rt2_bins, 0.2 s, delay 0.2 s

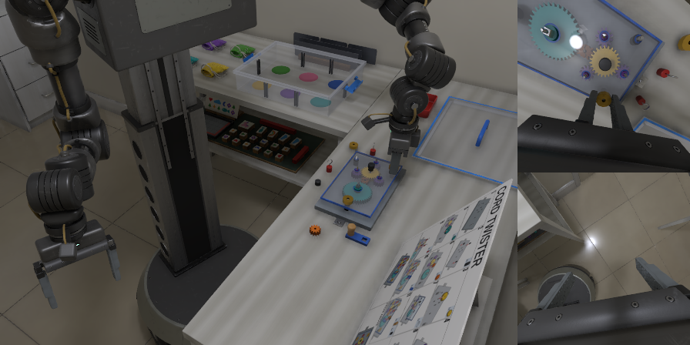R 334 -402 96, 23 -13 -97, -1 -99 13, 110. L 435 378 52, 0 0 -100, -58 82 0, 25. Base. Camera 954 -413 789, -63 44 -64, 60 80 -4

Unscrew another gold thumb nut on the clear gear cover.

0 128 128 128 128 128 128 0 128 128 128 128 128 37 163 128 128 128
